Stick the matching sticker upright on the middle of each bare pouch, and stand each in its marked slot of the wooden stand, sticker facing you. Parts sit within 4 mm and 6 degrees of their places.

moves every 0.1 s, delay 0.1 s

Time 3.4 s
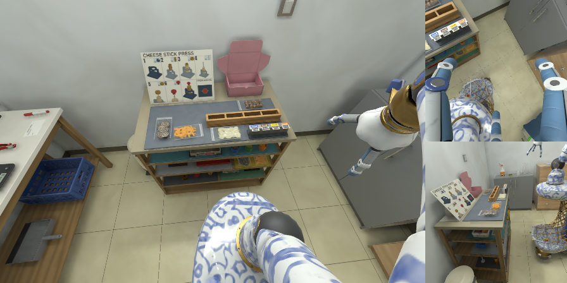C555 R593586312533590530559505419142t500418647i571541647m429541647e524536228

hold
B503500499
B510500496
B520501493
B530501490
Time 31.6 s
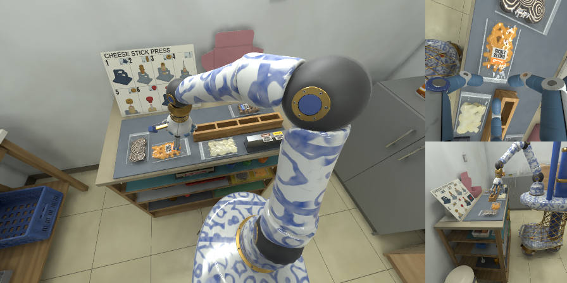C555 R470630349479596518499482598047t500468635i526515634m474516634e535533287

R563495504519478491500t500500499i502501499m498500499
R562497504515477488500t500500499
R563498505510477485500e478499458
R562497505507476484500
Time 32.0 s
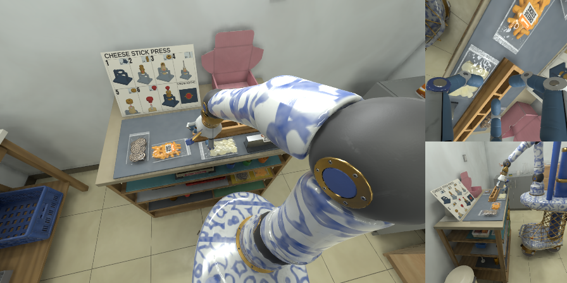C555 R496629351484593534465462586049t500468633i528516633m472516633e529529263

R562498505505475483500
R561499505503475483500
R562500505499476484500
R563501506495476485500
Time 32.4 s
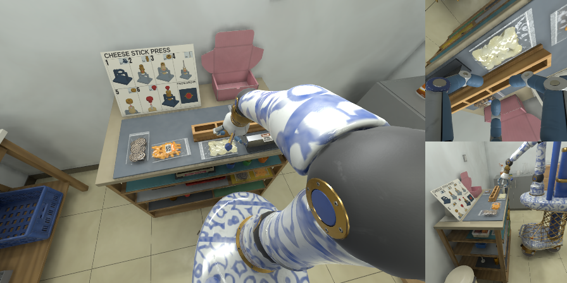C555 R522628353493593535430470565049t500468633i528516633m472516633e530529260

R563501507491477487500
R563502507489478490500
R563504507489479493500
R562506507490480495500
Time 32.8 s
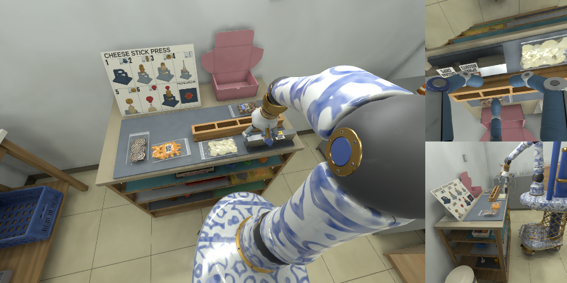C555 R545629355497597524412486545049t500468633i528516633m472516633e536529267

R555508506493484497500
R546509504495488498500
R533511503498492499500e522505514
R521511502499496499500e517504509
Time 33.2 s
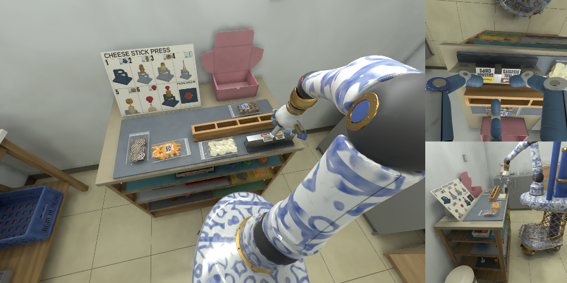C555 R566632357496599515404492526049t500468633i528516633m472516633e547531278

R510507501500498499500
hold
hold
hold
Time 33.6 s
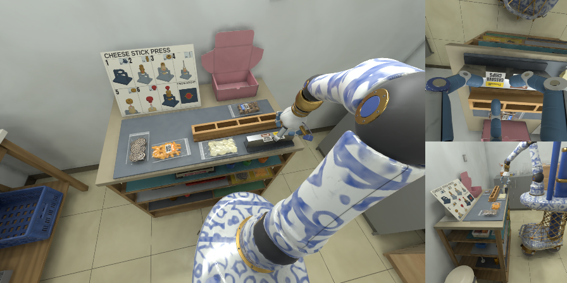C555 R570635357496599514403492523049t500468633i528516633m472516633e552532280

R499505502
R499510504
R499512504500501500500
R500510503
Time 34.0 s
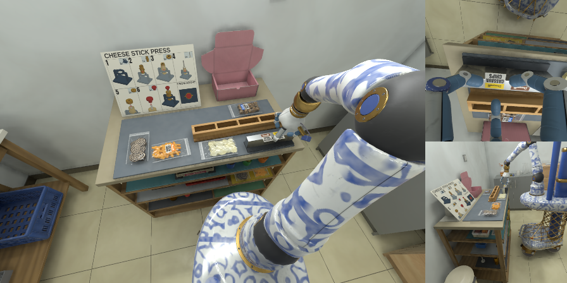C555 R570638358496599514403492523049t500468633i528516633m472516633e553533282

R500508501
R500507501
R500506500
R500504500
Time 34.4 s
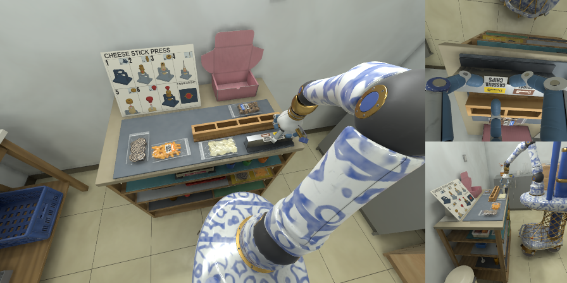C555 R570641359496599514403492524049t500468633i528516633m472516633e554534284

R500502500
hold
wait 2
Rt500504500i496497500m504498500
hold
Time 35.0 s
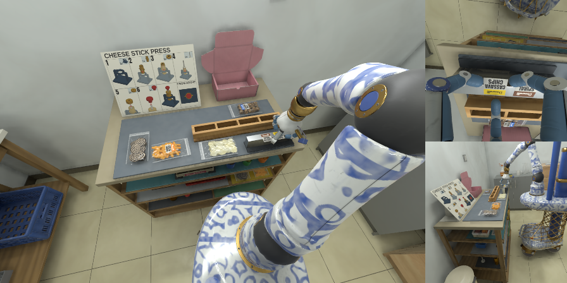C555 R570642359496599514403493524048t500468633i528516633m472516633e555534284

Ri496498500
Rm503499499
Rt500503499i498499499
Rt500505498i497498498m503498498
hold
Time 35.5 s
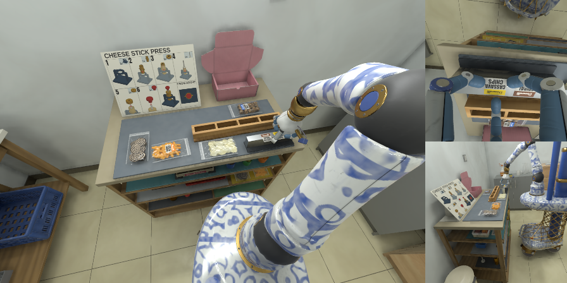C555 R570642359496599514403493524039t500472633i524514633m476514633e555534284

Rt500503499m502499499
hold
hold
R496489499500497499500
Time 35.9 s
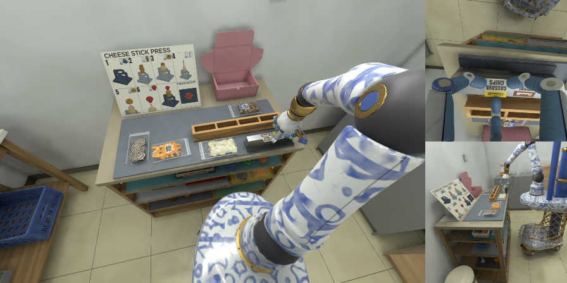C555 R570642359496599515403492524037t500474633i523515632m478512631e555534284

R490478499501494497500
R475472496506486494500
R460474494510478491500
R449480492513471488500
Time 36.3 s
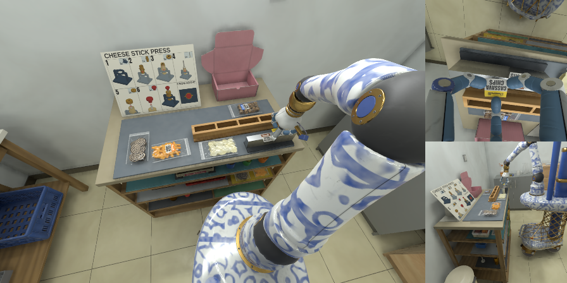C555 R562633358500598520400498510037t500474633i523515632m479512631e544530274

R445488492514466488500
R443494492510462490500
R442498492504460491500
R443502494498460492500
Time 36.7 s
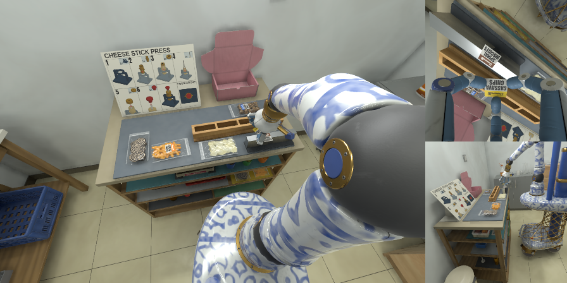C555 R540628355502593536409517462037t500474633i523515632m479512631e531529262

R444505495494461493500
R446510495487462494500
R449516496480466494500
R457525499479471494500
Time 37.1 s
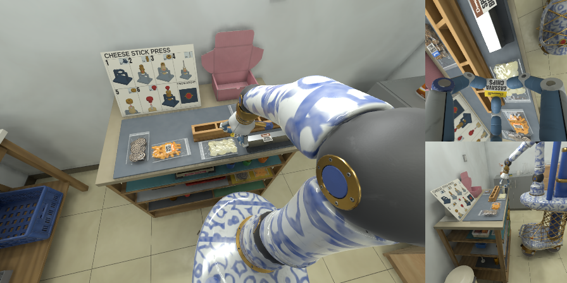C555 R516631352495597523445517418037t500474633i523515632m479512631e536529272

R466531500482476495500
R480529499488484497500
R491523499494491499500
R498512499
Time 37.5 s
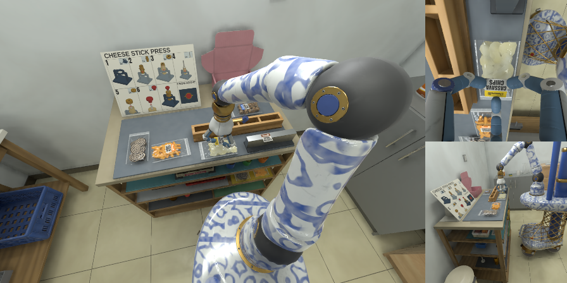C555 R504643351498600500472499404037t500474633i523515632m479512631e541535294

R500504500500499500500
hold
hold
hold
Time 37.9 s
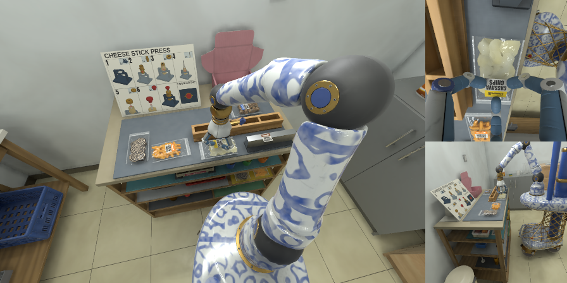C555 R504645351498600499474498403037t500474633i523515632m479512631e541536295

hold
R498506500500500501500
R497512500
R498514500500500501500
R499511500
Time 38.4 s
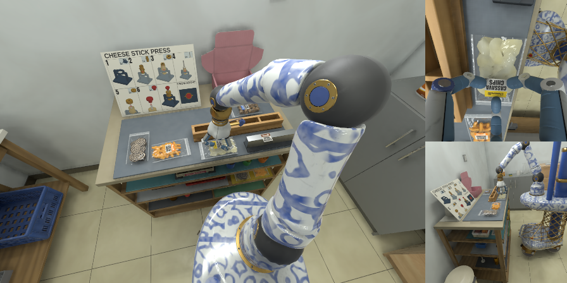C555 R503648351497600499474498403037t500474633i523515632m479512631e541537296

R499507500
R500504500
hold
hold
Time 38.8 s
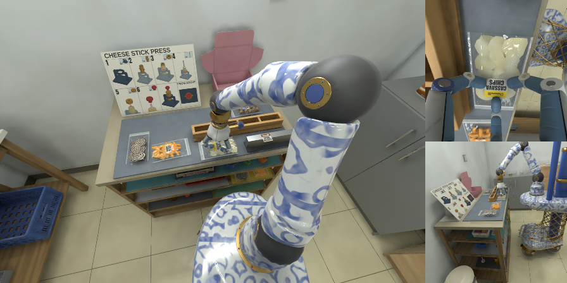C555 R503651351496600499474498403037t500474633i523515632m479512631e542538299

R500500500
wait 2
Rt500501500i499498500m499500501
R500500500t500497500i502500501m496502502
Rt500494502i506502503m493504504
Rt500492503i507503503m492505503
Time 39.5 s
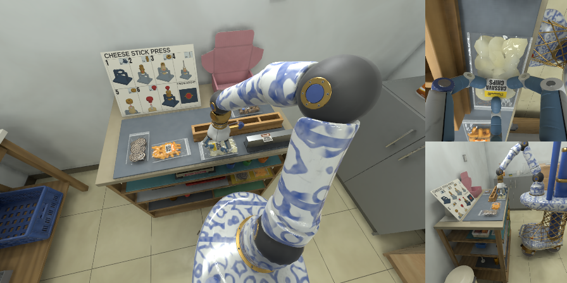C555 R503651351496600499474498403038t500473632i523514632m477513632e541538299

Ri507504503m493504503
Ri506503503
Rt500498501i505502502
Rm498501501
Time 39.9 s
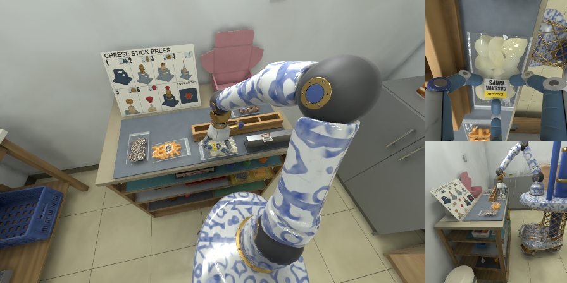C555 R503651351496600499474498403052t500466635i530517635m470517635e541538299

Rt500498500
Rm499500500
R500499500i500500501m501500500
R500498500i499500500
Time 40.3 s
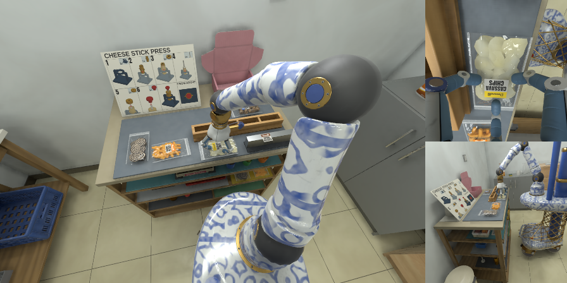C555 R503651351496600499474498403056t500464635i532518636m469518636e541538299

R502494500501503498500t500501500
R505490501502506494500i499500499
R509490502502506489500i498499499
R513493503502503486500
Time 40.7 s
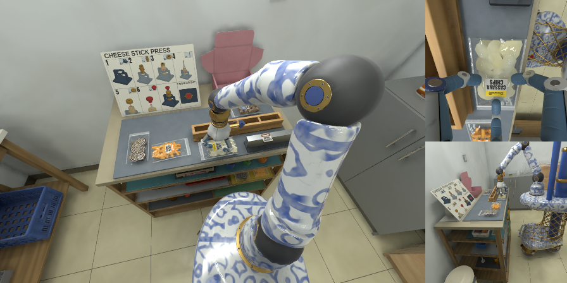C555 R505648351505600501468502405055t500465635i531518636m470518636e539536296

R513496503503501487500
R511499502503500490500
R507503501501500494500
R504506501500500497500
